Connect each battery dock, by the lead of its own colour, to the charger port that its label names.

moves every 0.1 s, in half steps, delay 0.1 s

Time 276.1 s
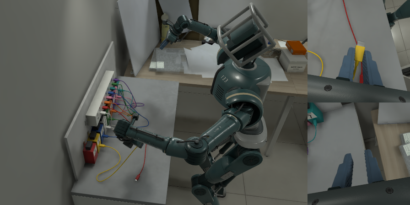C541 R518736649443582508513500599022e612726667 L490762472526588541584500446015e546715422

L482480514502462500500
L482482514502460500500
L482482514500460500500
L480480517500462500500
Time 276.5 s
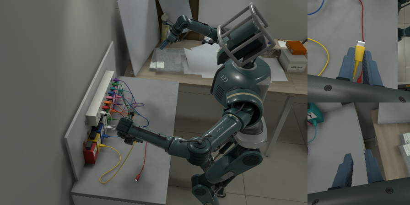C541 R518736649443582508513500599022e612726667 L486758475514587547596500472015e548713420

L480480517500462500500
L480482515500462500500
L480484515500462500500
L480484517500462500500
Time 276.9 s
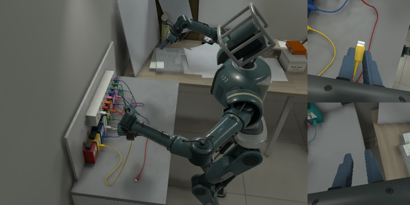C541 R518736649443582508513500599022e612726667 L482754479500587549600500500015e549712419

L478486519500460502500
L478488517500460502500e500488500
L478490517502462500500e498486502
L476490519502462500500e497488504
